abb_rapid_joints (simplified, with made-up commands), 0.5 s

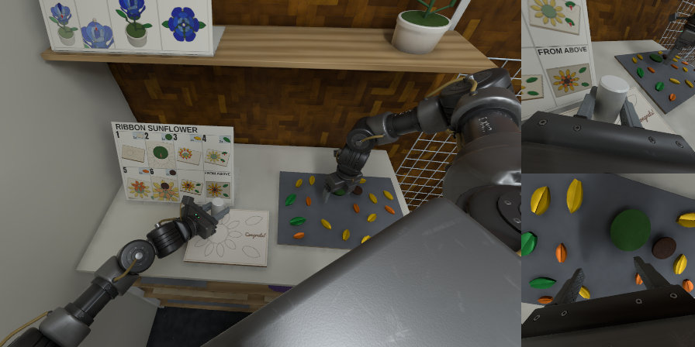R joints 76 64 -123 93 -45 -8 -56, 394 -512 58, 0 0 -100, -13 -99 0, 89. L joints 35 13 -68 79 -18 -10 36, 522 -116 107, 35 -84 -42, -92 -38 -1, 36. Torso joints 865. Base. Head -29 51. Camera 116 -37 775, 55 -31 -78, -49 -87 0
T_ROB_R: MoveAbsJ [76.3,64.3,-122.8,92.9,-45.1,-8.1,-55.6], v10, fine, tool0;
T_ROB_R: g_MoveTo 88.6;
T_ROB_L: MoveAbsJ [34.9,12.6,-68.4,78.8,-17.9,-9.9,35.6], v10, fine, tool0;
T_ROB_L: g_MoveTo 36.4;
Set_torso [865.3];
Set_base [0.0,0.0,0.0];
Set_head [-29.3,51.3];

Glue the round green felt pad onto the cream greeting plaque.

T_ROB_R: MoveAbsJ [76.6,62.6,-122.4,81.1,-45.3,0.0,-62.4], v100, fine, tool0;
T_ROB_L: MoveAbsJ [34.9,12.5,-68.4,78.6,-17.9,-9.8,35.6], v10, fine, tool0;
T_ROB_L: g_MoveTo 27.0;
Set_head [-29.2,51.3];
